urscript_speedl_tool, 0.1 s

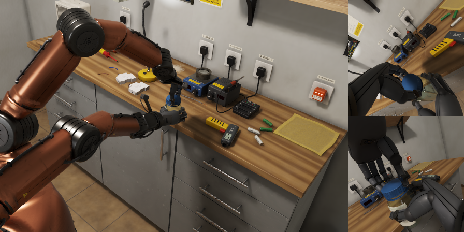R 43 696 1057, 11 28 95, 99 0 -12, 56, tips 14 3 104, 18 71 106, 3 72 105, -11 71 102. L 42 647 1057, -1 100 1, -40 1 -92, 45, tips 19 -11 104, 17 -68 105, 3 -68 105, -11 -62 102. Camera 1668, 4 57 82, 100 -6 0

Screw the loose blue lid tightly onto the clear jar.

speedl(in_tool([0.000, 0.000, 0.000, 0.00, 0.00, 0.00]), a=5) # right
rq_move(126) # right
set_thumb([0.000, 0.000, 0.000]) # right
set_index([0.000, 0.000, 0.000]) # right
set_middle([0.000, 0.000, 0.000]) # right
set_ring([0.000, 0.000, 0.000]) # right
speedl(in_tool([0.000, 0.010, 0.014, -0.01, 0.01, 1.38]), a=5) # left
rq_move(160) # left
set_thumb([0.000, 0.000, 0.000]) # left
set_index([0.000, 0.000, 0.000]) # left
set_middle([0.000, 0.000, 0.000]) # left
set_ring([0.000, 0.000, 0.000]) # left
